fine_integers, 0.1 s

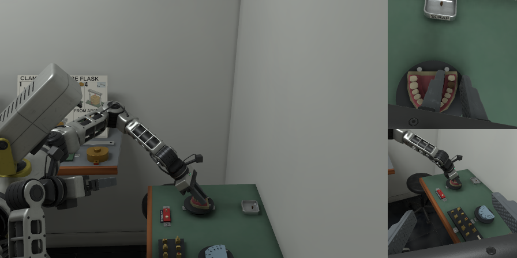R 296 -68 366, 36 85 -39, 90 -20 38, 110. L 536 350 62, 65 1 -76, 1 -100 0, 24. Camera 647 -926 975, -11 89 -44, 99 14 4
29635,-6825,36585,-16162,-16712,-14404,11000,53633,34999,6246,-29466,-128,-10785,2367

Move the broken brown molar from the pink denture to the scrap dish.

29635,-6822,36586,-16161,-16712,-14404,11000,53629,34983,6267,-29468,-125,-10786,0
